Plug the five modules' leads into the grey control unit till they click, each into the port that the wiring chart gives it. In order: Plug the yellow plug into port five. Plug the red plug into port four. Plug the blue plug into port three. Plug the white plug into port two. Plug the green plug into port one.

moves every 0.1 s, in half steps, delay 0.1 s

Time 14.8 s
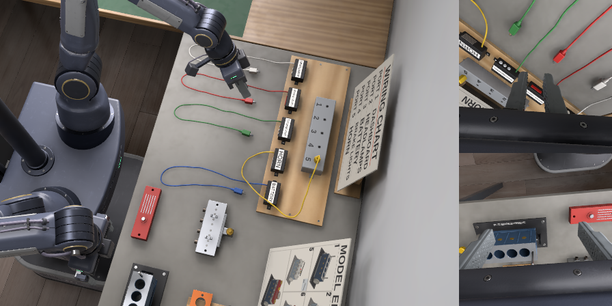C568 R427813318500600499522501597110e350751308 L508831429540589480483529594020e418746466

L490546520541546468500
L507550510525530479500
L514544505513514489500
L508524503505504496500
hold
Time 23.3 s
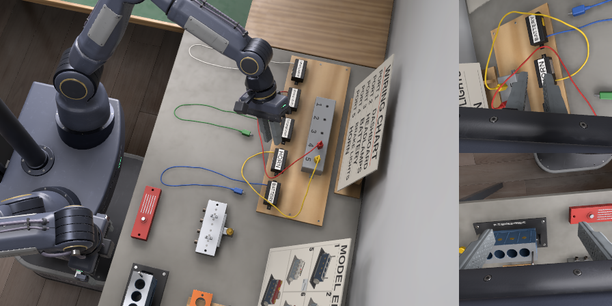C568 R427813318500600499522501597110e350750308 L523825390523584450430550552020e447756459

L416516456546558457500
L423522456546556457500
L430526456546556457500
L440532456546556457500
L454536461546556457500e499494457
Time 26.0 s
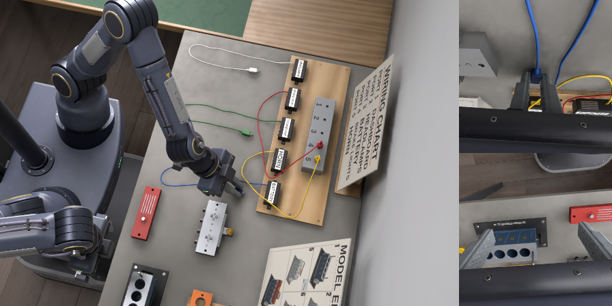C568 R427813318500600499522501597110e350751308 L505851368554582482532500595012e446752432

hold
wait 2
L502474504495494504500
L509448509487484511500
L520432517473468523500
L531434525462454534500
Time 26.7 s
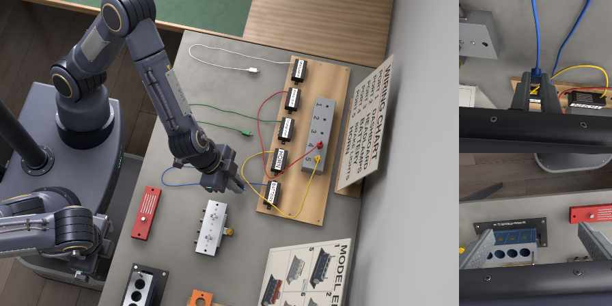C568 R427813318500600499522501597110e350751308 L506845369551584481524508597012e445751435

L542436533458448541500
L550438539457446543500
L556444546455446541500
L562452550455446541500
L570456554454444543500e530530544
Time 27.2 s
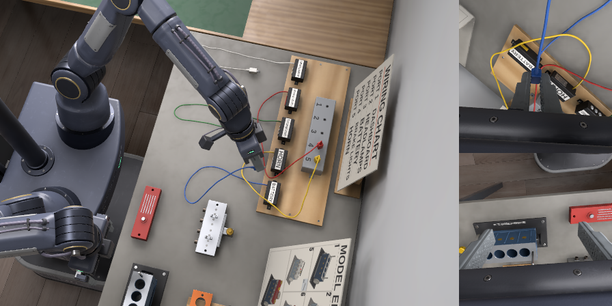C568 R427813318500600499522501597110e350751308 L518829378532589467470543585012e446753450

L573464553455446541500
L573472556455446541500
L573478553457446543500
L573486553457446543500
L569494551456446540500
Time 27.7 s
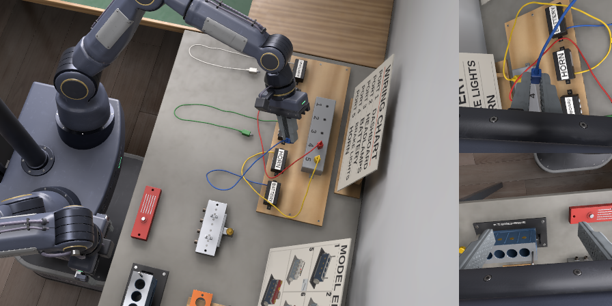C568 R427813318500600499522501597110e350751308 L538821393520581445420546537012e455762459

L566504546456444540500
L562514540458444541500
L554526535457446543500
L547534527457448538500
L534542518468460526500
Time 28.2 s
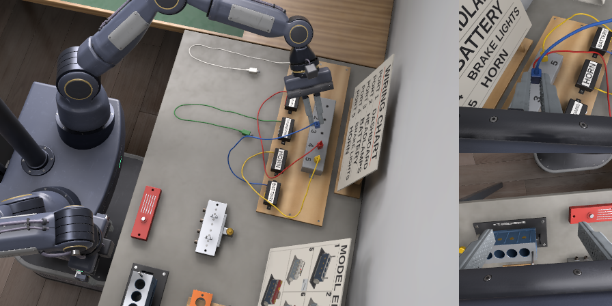C568 R427813318500600499522501597110e350751308 L554825403525563427403515480012e463773465

L523548509480474517500
L512532504491488509500
L504512501
hold
hold
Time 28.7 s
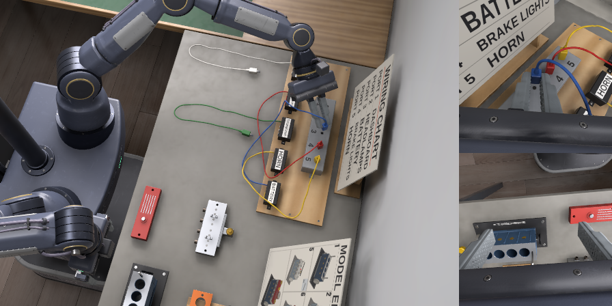C568 R427813318500600499522501597110e350751308 L558833405531557424407500463012e467779468

hold
hold
L497496498
hold
hold
hold
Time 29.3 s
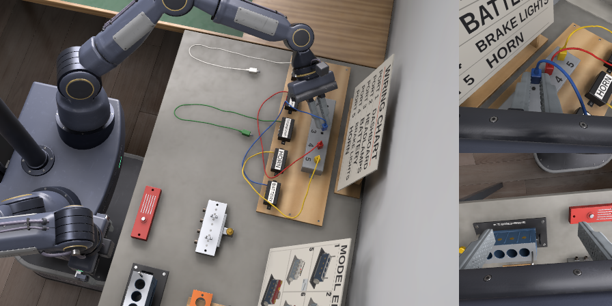C568 R427813318500600499522501597110e350751308 L558833405531557424407500463012e467779467

L499510502
L499522502
L497524500
L497518500
L498516499e506514509
L500518500e506516509
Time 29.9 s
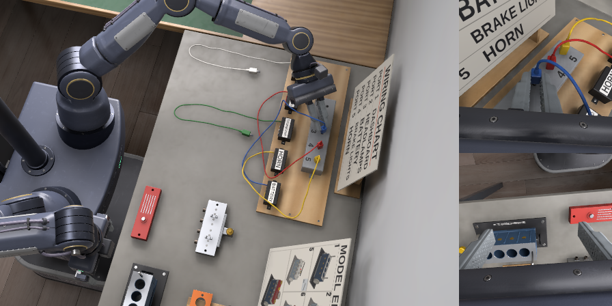C568 R427813318500600499522501597110e350751308 L558837405531557424407500463012e467781468

L499520502e505514506
L497522500e504510501
Le504506498
hold
hold
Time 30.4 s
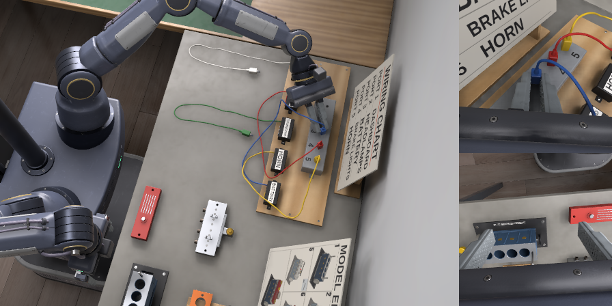C568 R427813318500600499522501597110e350751308 L558840405531556423407501463012e468783470

L497502500
L497496500
hold
hold
L497496500500500500510
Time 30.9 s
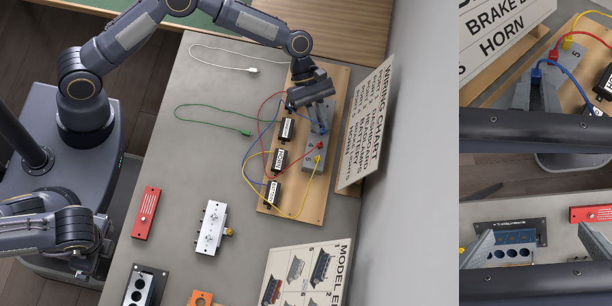C568 R427813318500600499522501597110e350751308 L558840405531557424407500463012e468783469

L497496500500500500508
hold
hold
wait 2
L493486510
L483462527
